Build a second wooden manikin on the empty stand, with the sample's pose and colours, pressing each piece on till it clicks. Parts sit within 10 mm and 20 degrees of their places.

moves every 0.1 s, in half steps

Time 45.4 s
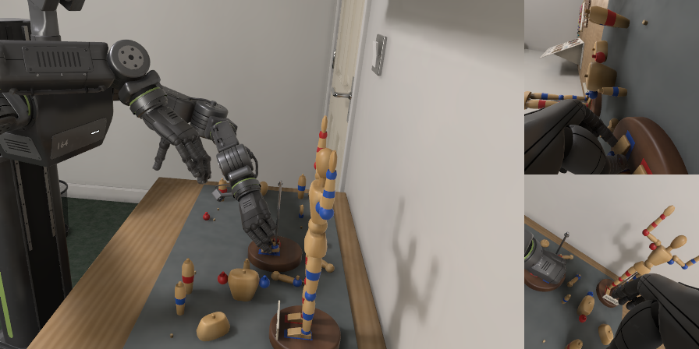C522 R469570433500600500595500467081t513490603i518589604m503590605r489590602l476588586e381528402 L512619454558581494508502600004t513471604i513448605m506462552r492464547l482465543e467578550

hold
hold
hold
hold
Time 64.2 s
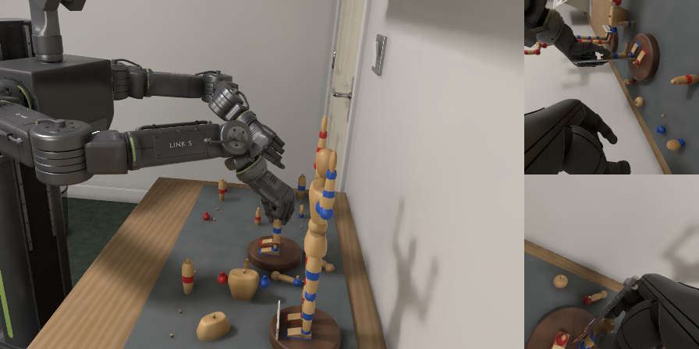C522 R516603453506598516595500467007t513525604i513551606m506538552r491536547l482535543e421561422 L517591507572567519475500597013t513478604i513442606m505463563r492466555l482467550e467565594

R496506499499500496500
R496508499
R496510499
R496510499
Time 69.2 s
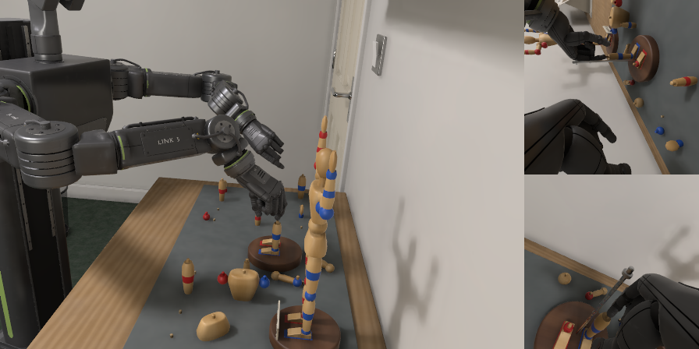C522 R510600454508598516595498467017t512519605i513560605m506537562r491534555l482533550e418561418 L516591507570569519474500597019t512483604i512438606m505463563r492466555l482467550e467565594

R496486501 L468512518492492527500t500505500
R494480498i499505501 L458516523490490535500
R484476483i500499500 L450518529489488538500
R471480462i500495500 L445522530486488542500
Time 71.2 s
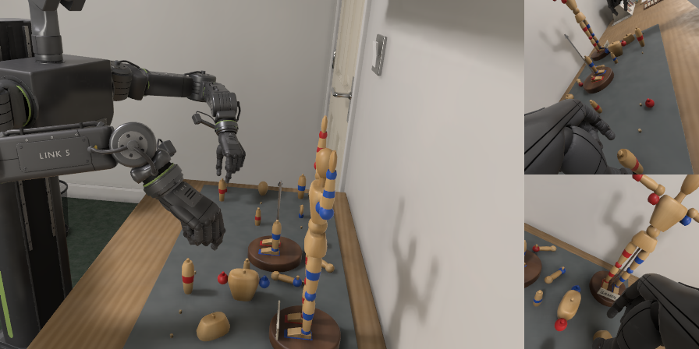C522 R482593410506598517595500467016t512519605i512559605m506537562r491534555l482533550e383558396 L480609525485599491448500586024t512486604i512435606m505463563r492466555l482467550e451570620

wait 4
L498502499
hold
hold
L499516498t500494500i500506500
L499528498
L499532498i500506500
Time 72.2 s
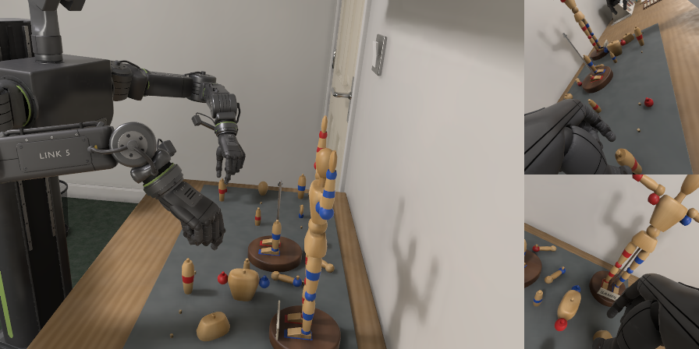C522 R482593411506598517594500467016t512519605i512559605m506537562r491534555l482533550e383558396 L480611524485598491449500586018t513482605i512439606m505464562r492466555l482467550e452570619

L498528499t500496500i500507500
Lt500496500i500507500
L498510501t500496500i500507500
Lt500496500i501507500
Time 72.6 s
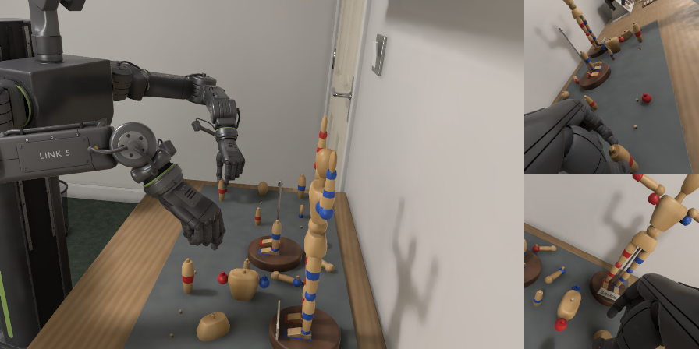C522 R482593411506598517595500467016t512519605i512559605m506537562r491534555l482533550e383558396 L480614524485598491449500586010t513478605i513446606m505464562r492466555l482467550e451572619

Lt500496500i501507500
Lt500499500i501503499
Lt500494498i501507497m500500499
Lt501490497i502510496m500500497r500500498l501500498
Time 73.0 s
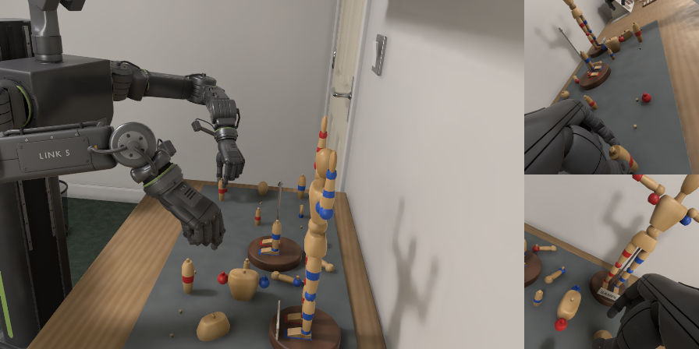C522 R482593410506598517594500467016t512519605i512559605m506537562r491534555l482533550e383558396 L480614524485599491449500586008t513477605i513450606m505463562r492466555l482467550e451572619

Li501509497
Lt501490497m500500497r500500498
Li501509497m500500497r500500498l501500498
Lr500500498
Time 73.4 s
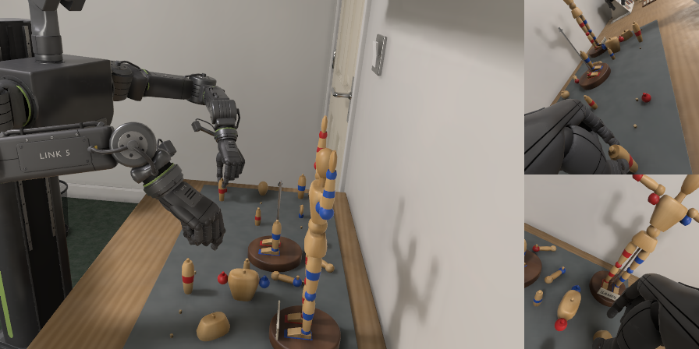C522 R482593411506598517594500467016t512519605i512559605m506537562r491534555l482533550e383558396 L480615524485599491449500586007t513476604i513450605m505463559r492466553l483467548e451572619

L499496502
L499492502t501491498m500500497r500500498l500500498
L499482502
L499476498
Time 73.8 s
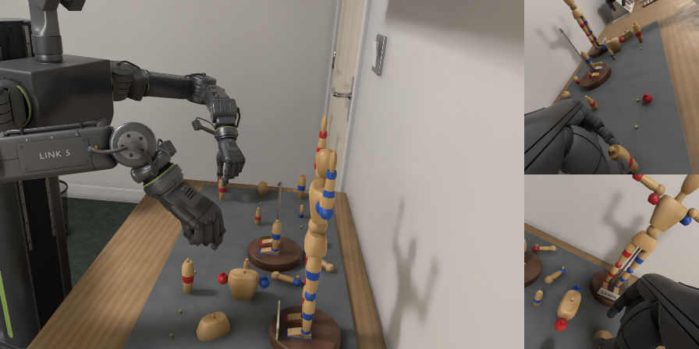C522 R482593411506598517594500467016t512519605i512559605m506537562r491534555l482533550e383558396 L480614524485599491449500586007t513476604i513450605m505463556r492466551l483467546e451571619

L507468483500494500500m500500498r500500498l500500498
L518466461498490499500
L532470434498480499500
L543478410500474500500t502490498m500499498r499499499l500499499
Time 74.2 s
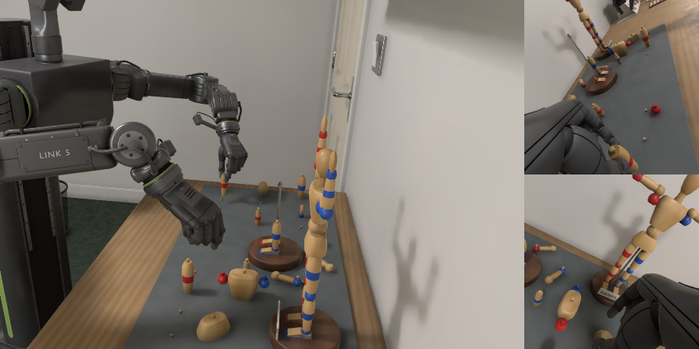C522 R482593411506598517594500467016t512519605i512559605m506537562r491534555l482533550e383558396 L483608520485598490445500583007t513476604i513450605m505463554r492466549l482467544e455571615

L552484394500468500500
L558490386501464498500e564500381
L562490381499462498500
L564490381499460498500r500499499l500499500
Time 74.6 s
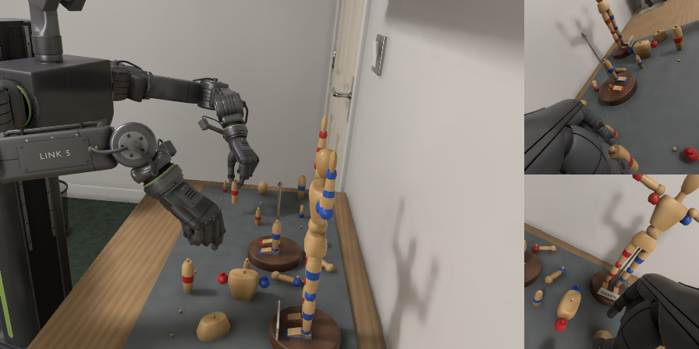C522 R482593410506598517594500467016t512519605i512559605m506537562r491534555l482533550e383558396 L492606503487598488431499572008t513476605i513450605m505462552r491465548l482466543e465572598

L566486382499460498500
L569482385499458498500
L570478387501458498500
L572476390501458498500
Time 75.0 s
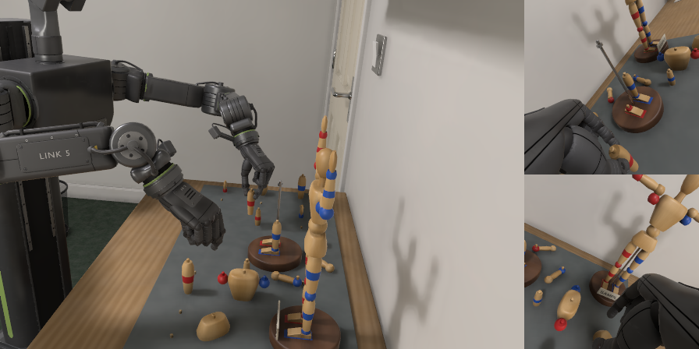C522 R482593410506598517594500467016t512519605i512559605m506537562r491534555l482533550e383558396 L503603484489598486417499556008t513476605i513450605m505462552r491464547l482465543e470571577

L569480391499458498500
L566488396499462496500
L553502411499470496500e485476375
L539514430499478496500e481484401
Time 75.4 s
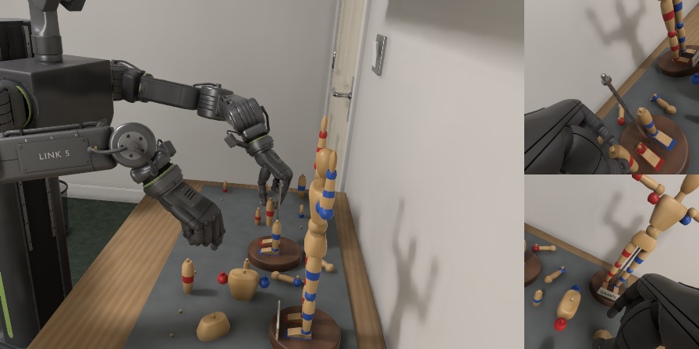C522 R482593410506598517594500467016t512519605i512559605m506537562r491534555l482533550e383558396 L513601467492598485407498538008t513476605i513450605m505462552r491464547l482465543e470568555

L522514459e486494433
L510510480499494498500e492496464
Le496498484
hold
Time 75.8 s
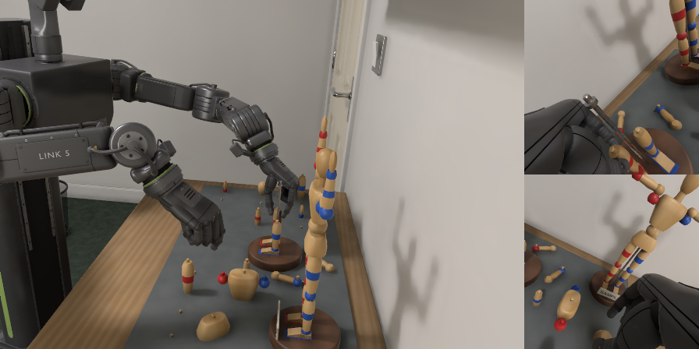C522 R482593410506598517594500467016t512519605i512559605m506537562r491534555l482533550e383558396 L516603462494599484406499533008t513476605i513450605m505462552r491464547l482465543e468567547

L499502502
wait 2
L499504502502500501500
L499506502503500503500
L499508502
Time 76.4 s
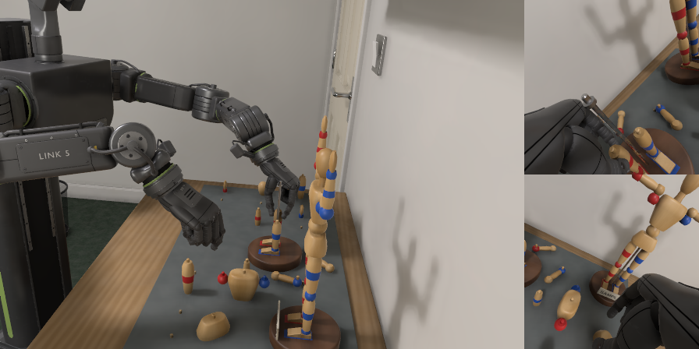C522 R482593410506598517594500467016t512519605i512559605m506537562r491534555l482533550e383558396 L517603462494599485405499533008t513476605i513450605m505462552r491464547l482465543e468567547

L499508502
L499510504
L499512504
L499514504
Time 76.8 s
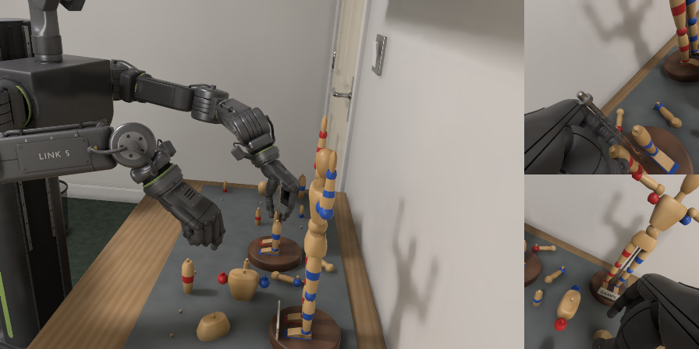C522 R482593410506598517594500467016t512519605i512559605m506537562r491534555l482533550e383558396 L517605462493599485406498533008t513476605i513450605m505462552r491464547l482465543e468567546

L497514503
hold
hold
L499504502
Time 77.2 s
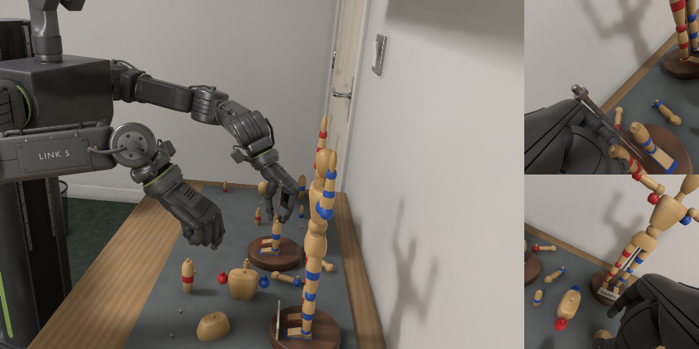C522 R482593410506598517594500467016t512519605i512559605m506537562r491534555l482533550e383558396 L517606462493599485406498533008t513476605i513450605m505462552r491464547l482465543e467568546

L499504502
hold
hold
L497502503t500495499i500504499
L497500503t499500500i500500501
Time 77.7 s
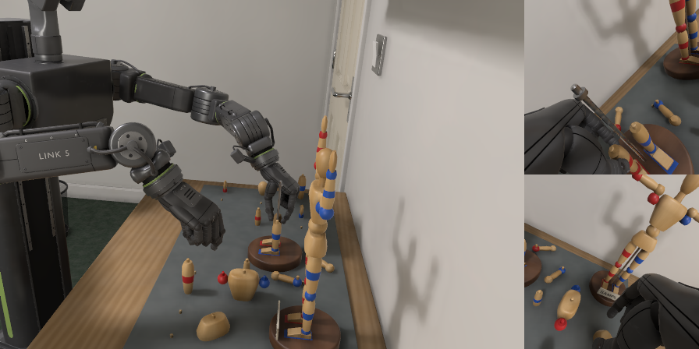C522 R482593410506598517594500467016t512519605i512559605m506537562r491534555l482533550e383558396 L517606462493599485406498533008t513476605i513449606m505462552r491464547l482465543e467568546

Lt500501500i500499500
L497500503t500502500i500499500
L497498503t501502500i500498499
L497494503t501503500i500497500
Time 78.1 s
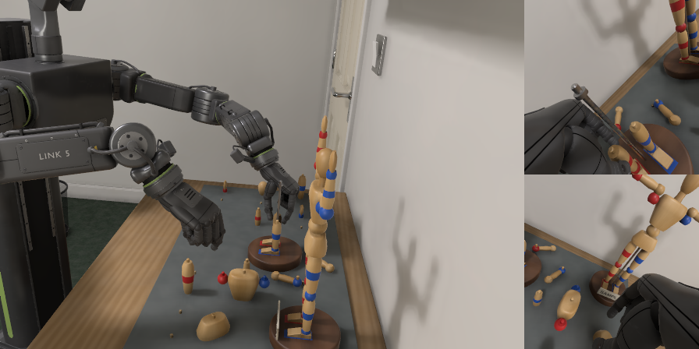C522 R482593410506598517594500467016t512519605i512559605m506537562r491534555l482533550e383558396 L516606462493599485406498533011t513478605i513447606m505462552r491464547l482465543e468568546

L497472503t500505500i500493500m500501504r500500501l500500502
L495452503t500502500m500501503r500502505l500501503
L488454505499492498500t499500500m500501506l501503504
L477470506499484498500m500500505r500501503l501501504e503476503
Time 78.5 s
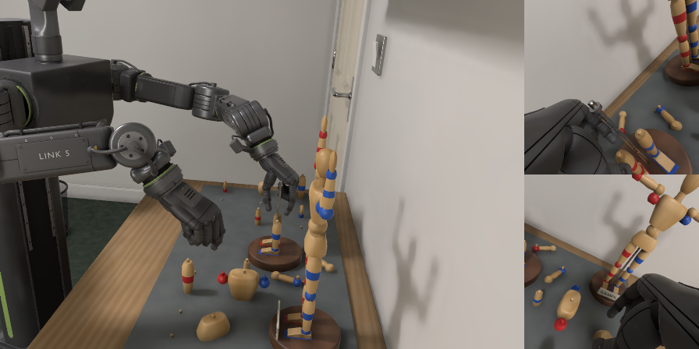C522 R482593410506598517594500467016t512519605i512559605m506537562r491534555l482533550e383558396 L516600462494599485405499531016t513481605i513441606m505463557r491466552l482467546e468565547

L471486508497478497500m500500505r500500502l500500503e505470510
L469494508497476497500m500500504r500500502l500500502e504470509
L477498508m500500502e503474505
L486500506m500500502r500500502l500500501
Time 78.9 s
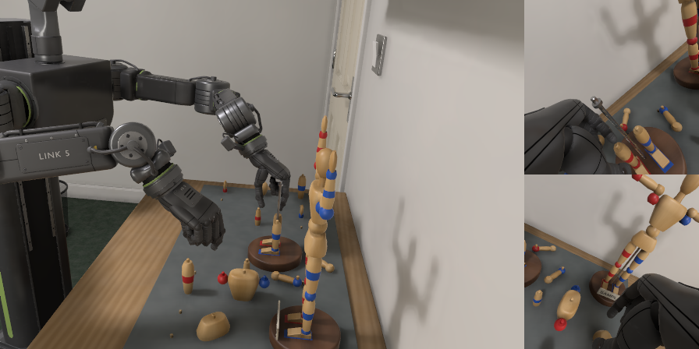C522 R482593410506598517594500467016t512519605i512559605m506537562r491534555l482533550e383558396 L512599463497599483402500521016t513480605i513441606m505463561r492466554l482467549e469562549

L493502504500496500500r500500502
hold
Ll501500501
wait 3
L499500504
hold
hold
L496504505
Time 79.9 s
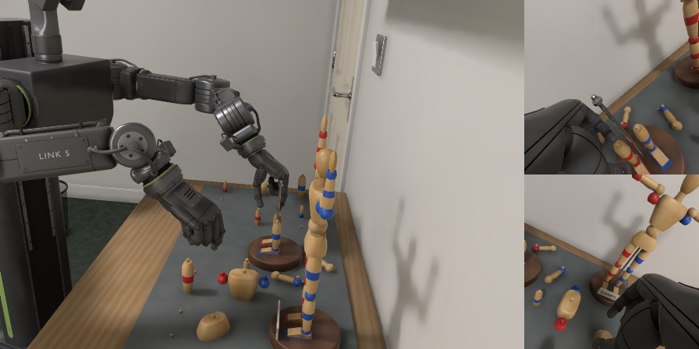C522 R482593410506598517594500467016t512519605i512559605m506537562r491534555l482533550e383558396 L511599463497599483402500519016t513480605i513441606m505463562r492466556l482467550e469561549

L496508505e501492502
L496514505e502488501
L499518504e501490498
L501518504e501494498
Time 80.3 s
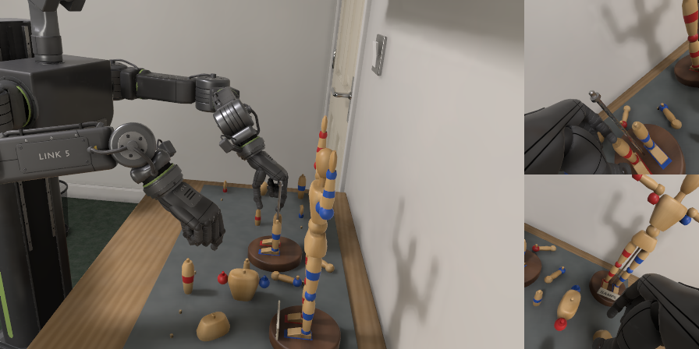C522 R482593410506598517594500467016t512519605i512559605m506537562r491534555l482533550e383558396 L511600463497598483402501519016t513480605i513441606m505463562r492466556l482467550e469560549

L501522504i499500500
L501522502i499499500
hold
Li499496501
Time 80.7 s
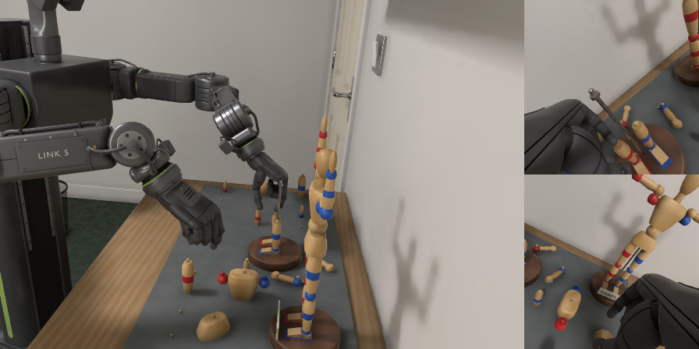C522 R482593410506598517595499467016t512519605i512559605m506537562r491534555l482533550e383558396 L511600463498598483402502519014t513480605i513445604m505463562r492466556l482467550e469559549

Li499494501
hold
Li499492502
hold
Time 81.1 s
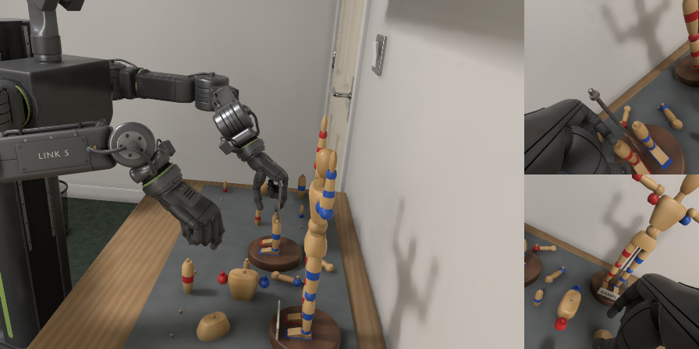C522 R482593410506598517595500467016t512519605i512559605m506537562r491534555l482533550e383559396 L511601463498598483402502519014t513480605i513444604m505463562r492466556l482467550e469559549

Li499492502
Li499492502
hold
L499518504t500503500i499491501
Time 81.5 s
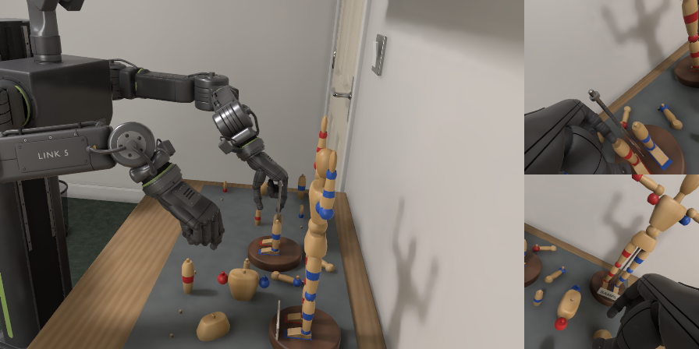C522 R482593410506598517594499467016t512519605i512559605m506537562r491534555l482533550e383559396 L511600463499598482402502519016t513480605i513441605m505463562r492466556l482467550e469559549

L499508504t500505500i499488500
L497496503i499488500
L499486504i499488500
L498480506i499494500
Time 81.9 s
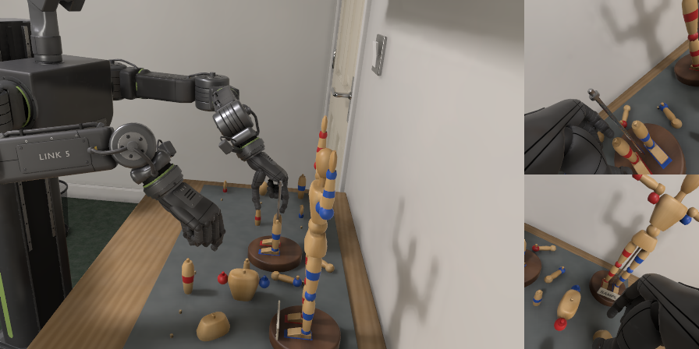C522 R482593410506598517594500467016t512519605i512559605m506537562r491534555l482533550e383559396 L511600463498599483402501519024t513485605i512432606m505463562r492466556l482467550e469559549

L491478524500508500500i500504500
L480486546500518500500i501507500
L467502563500530500500i501506500
L453516570499540502500
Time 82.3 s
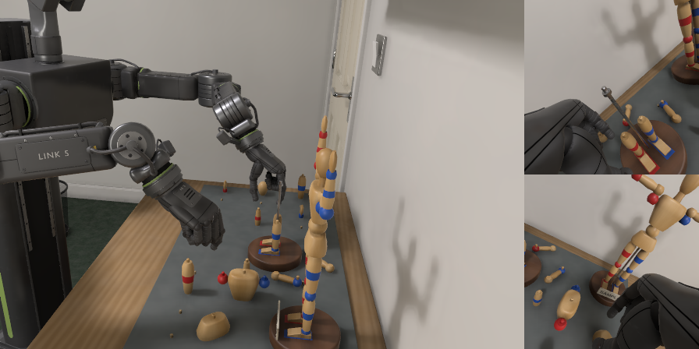C522 R482593410506598517594500467016t512519605i512559605m506537562r491534555l482533550e383558396 L509597468496599483403501526024t513485605i512434606m505463562r492466556l482467550e470558557

L435532566499546502500
L422542561499550502500e502522592
L413546556499550502500e498522587
L408548557499552502500e493518588
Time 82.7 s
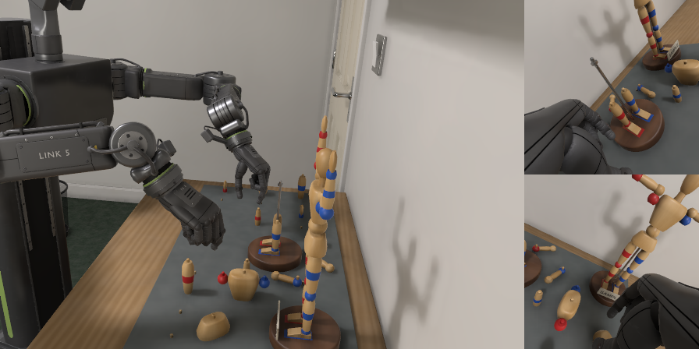C522 R482593410506598517595500467016t512519605i512559605m506537562r491534555l482533550e383558396 L498602478492599485413501549024t513485605i513435606m505463562r492466556l482467550e471561572

L408548565501552502500
L411548570501552502500
L413552570501550502500
L418558568499548502500
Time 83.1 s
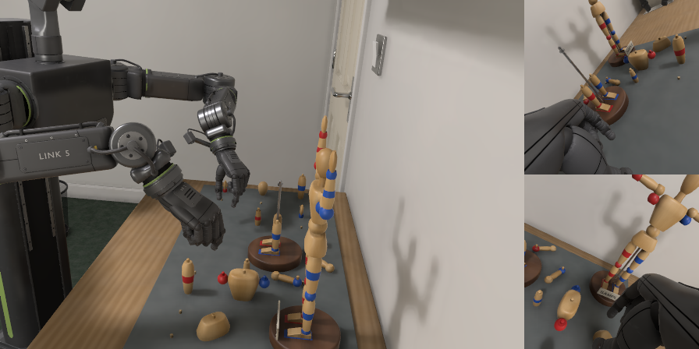C522 R482593410506598517595500467016t512519605i512559605m506537562r491534555l482533550e383558396 L484610488488599488430501571024t513485605i513435606m505463562r492466556l482467550e469565586

L426562555499544502500
L438560542499538502500
L459544526499526502500
L477526514
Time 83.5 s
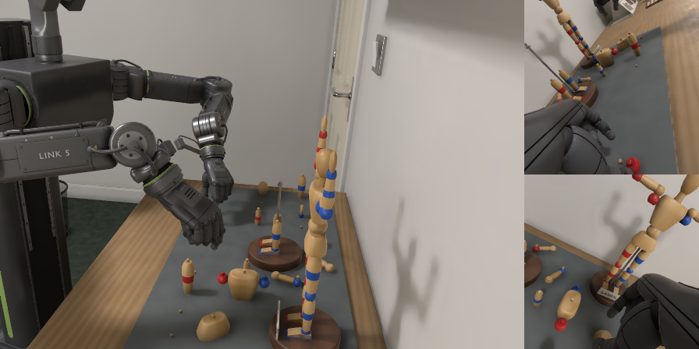C522 R482593410506598517595500467016t512519605i512559605m506537562r491534555l482533550e383558396 L474618495486598490446500584024t513485605i513435606m505463562r492466556l482467550e466569595

hold
hold
hold
hold
L498516501t500497500i500503500
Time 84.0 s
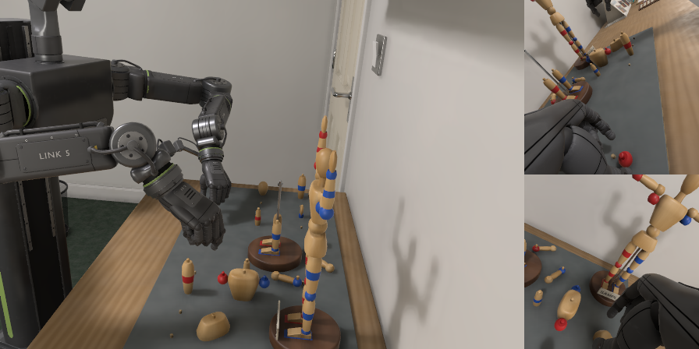C522 R482593410506598517594500467016t512519605i512559605m506537562r491534555l482533550e383558396 L473620496485598491448500586024t513485605i513435606m505463562r492466556l482467550e466570595

L498528501t500495500i500506500
L498534501i500506500
L498528501t500495500i500506500e501502496
L499518502t500495500i500506500e501498496
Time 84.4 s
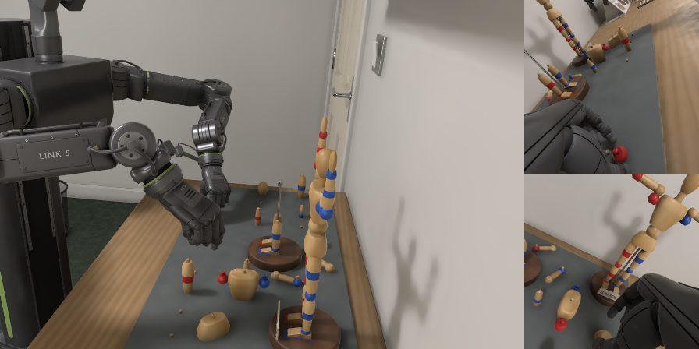C522 R482593410506598517594500467016t512519605i512559605m506537562r491534555l482533550e383558396 L473624496485598491448500586016t513481605i513441606m505463562r492466556l482467550e466572595

Lt500495500i500506500
Lt500495500i500506500
Lt500495500i501507500
Lt500495500i501507500
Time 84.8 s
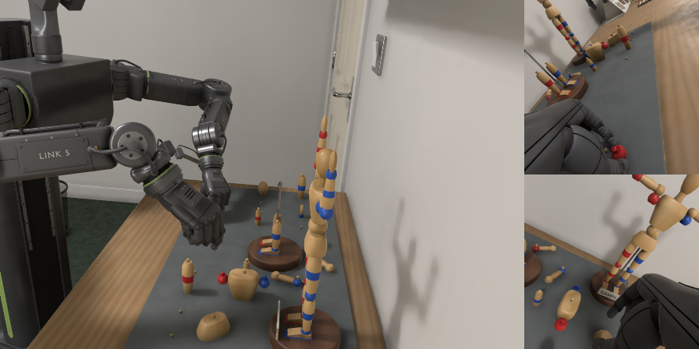C522 R482593410506598517594500467016t512519605i512559605m506537562r491534555l482533550e383558396 L473625496485598491448500586008t513476605i513448606m505463562r492466556l482467550e466572595

Lt500496498i501505498
Lt500494498i500506498m500500497r500500498l500500498
hold
Li501505498r500500497l500500498
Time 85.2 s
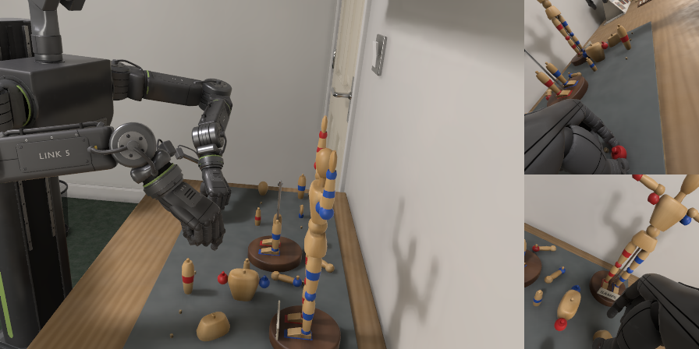C522 R482593410506598517594500467016t512519605i512559605m506537562r491534555l482533550e383558396 L473625496485598491448500586007t513476605i513449606m505463560r492466554l482467549e466572595

Lm500500497l500500498
hold
L498496499r500500498l500500498
L498492499
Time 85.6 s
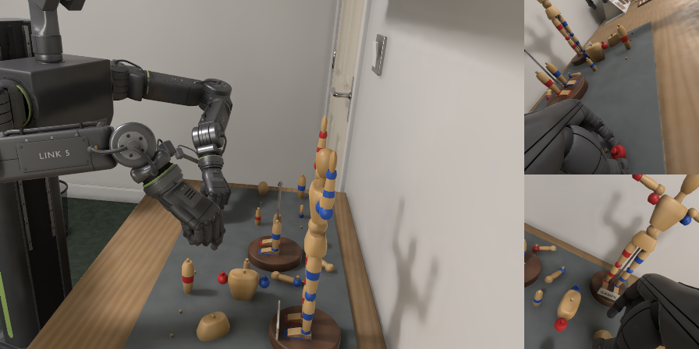C522 R482593410506598517594500467016t512519605i512559605m506537562r491534555l482533550e383558396 L473625496485598491448500586007t513475605i513450605m505463558r492466552l482467547e466571595

L498482501
L502476501
L518464489501490498500
L539456472500480500500
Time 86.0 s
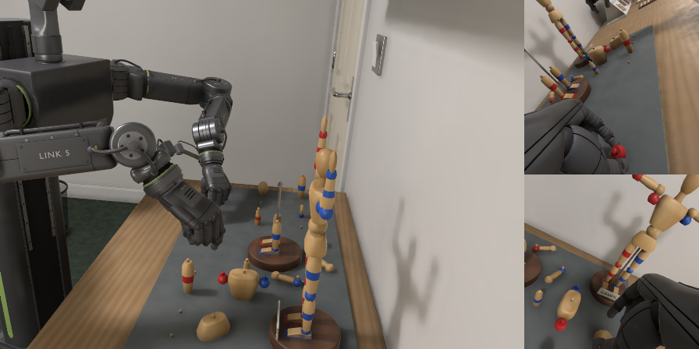C522 R482593410506598517594500467016t512519605i512559605m506537562r491534555l482533550e383558396 L474621495485598491448500585007t512475605i513450605m505463558r492466551l482467546e466570595

L566450451500466500500
L587448436500458500500t501494498i500504499m500500499r500499499l500499500
L601446425500452500500e524474405
L608440421500450500500e521464398
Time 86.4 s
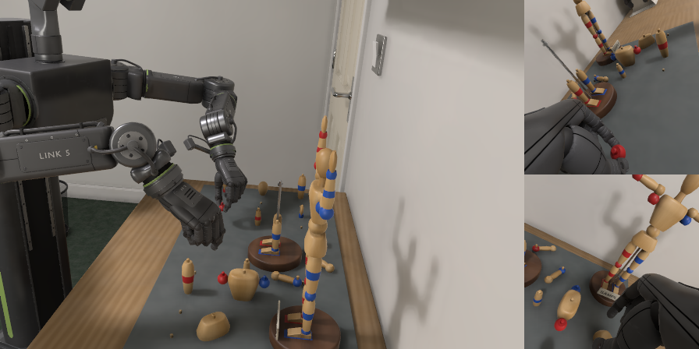C522 R482593410506598517594500467016t512519605i512559605m506537562r491534555l482533550e383558396 L486613486487598488432500573006t513475604i513449605m506463557r492466550l482466546e469567584

Re504498501 L610436422499448498500
L610430424499448498500
L608428423499448498500
L602436423499450498500
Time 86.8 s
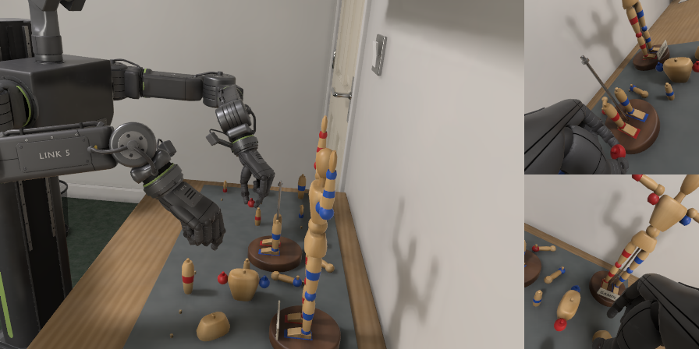C522 R482593410506598517594500467016t512519605i512559605m506537562r491534555l482533550e383558396 L504603474490598485415499552006t513475604i513449605m506463557r492466550l482466546e471560567

L583458429499458498500
L564482439499468496500
L539498459499480496500
hold
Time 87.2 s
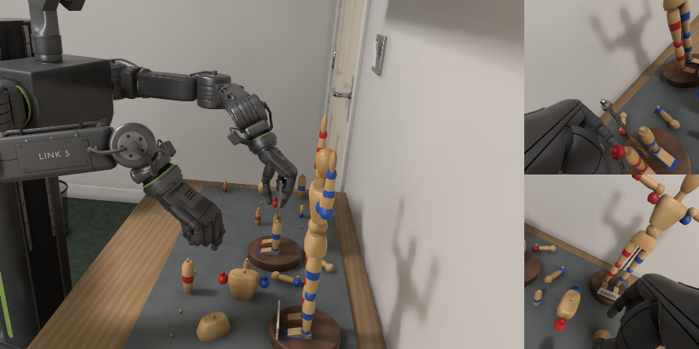C522 R482593410506598517594500467016t512519605i512559605m506537562r491534555l482533550e383558396 L515598463493598483406499535006t513475604i513449605m506463557r492466550l482466546e469558551

L506504493
hold
hold
hold
